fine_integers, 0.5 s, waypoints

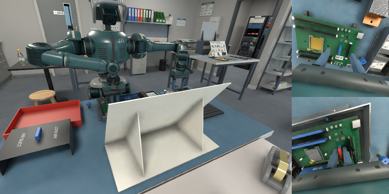R 397 -65 35, 0 1 -100, 0 -100 -1, 17. L 385 368 72, 1 0 -100, 0 -100 0, 63. Base. Camera 1068 -214 419, -80 40 -44, 43 90 5
39656,-6501,3509,-31363,8,61,1720,38467,36789,7204,31410,-69,80,6255,0,0,0

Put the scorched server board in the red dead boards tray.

39671,-6512,3516,-31347,10,26,20,38376,36882,6785,31420,-59,69,2355,30,-51,3
